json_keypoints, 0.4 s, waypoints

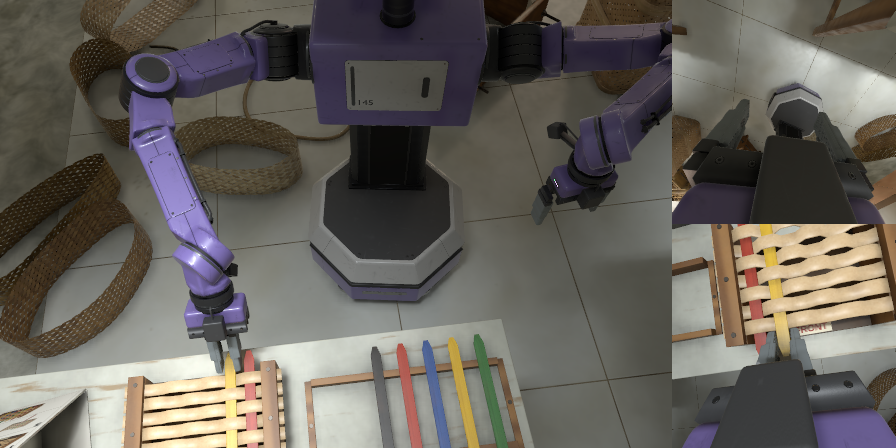R 684 -277 859, 57 9 -82, 16 -99 0, 20. L 388 311 899, 0 0 -100, 30 -95 0, 94. Base. Camera 938 -30 1835, -47 -7 -88, -6 100 -5
{"right": {"points": [616.2, -288.4, 957.6, 680.8, -257.4, 859.3, 687.3, -296.7, 859.3]}, "left": {"points": [388.1, 311.1, 1019.2, 404.8, 256.6, 899.1, 371.0, 365.5, 899.2]}, "base": [0.0, 0.0, 0.000]}

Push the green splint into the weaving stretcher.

{"right": {"points": [606.6, -252.2, 994.2, 669.9, -212.1, 896.2, 679.3, -269.2, 895.9]}, "left": {"points": [388.0, 311.4, 1019.1, 404.7, 256.9, 899.1, 370.9, 365.8, 899.1]}, "base": [-0.2, 0.0, 0.000]}
